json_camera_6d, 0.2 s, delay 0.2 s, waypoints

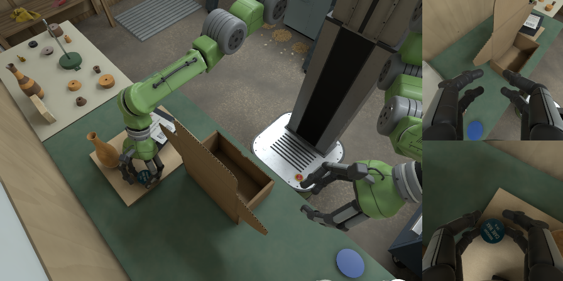R -208 116 776, -8 86 50, -97 -19 17, 35, tips 18 -26 146, 18 25 145, -18 29 146, -18 -30 146. L 198 114 502, -62 32 72, 15 -85 50, 32, tips 18 24 146, 18 -24 146, -18 -24 146, -18 24 146. Base. Camera 1610, -5 -51 -86
{"right": {"position": [-0.208, 0.116, 0.776], "rotation": [-0.247, 0.470, -0.848, -0.965, -0.195, 0.174], "gripper": 0.035, "thumb": [0.018, -0.026, 0.146], "index": [0.018, 0.025, 0.145], "middle": [-0.018, 0.029, 0.146], "ring": [-0.018, -0.030, 0.146]}, "left": {"position": [0.198, 0.114, 0.502], "rotation": [-0.771, -0.416, -0.483, 0.146, -0.852, 0.502], "gripper": 0.032, "thumb": [0.018, 0.024, 0.146], "index": [0.018, -0.024, 0.146], "middle": [-0.018, -0.024, 0.146], "ring": [-0.018, 0.024, 0.146]}, "base": [0.000, 0.000, 0.000]}

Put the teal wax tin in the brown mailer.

{"right": {"position": [-0.208, 0.093, 0.750], "rotation": [-0.247, 0.469, -0.848, -0.965, -0.195, 0.173], "gripper": 0.039, "thumb": [0.018, -0.028, 0.147], "index": [0.018, 0.028, 0.147], "middle": [-0.018, 0.028, 0.147], "ring": [-0.018, -0.028, 0.147]}, "left": {"position": [0.198, 0.115, 0.502], "rotation": [-0.767, -0.419, -0.486, 0.146, -0.852, 0.504], "gripper": 0.032, "thumb": [0.018, 0.024, 0.146], "index": [0.018, -0.024, 0.146], "middle": [-0.018, -0.024, 0.146], "ring": [-0.018, 0.024, 0.146]}, "base": [0.000, 0.000, 0.000]}
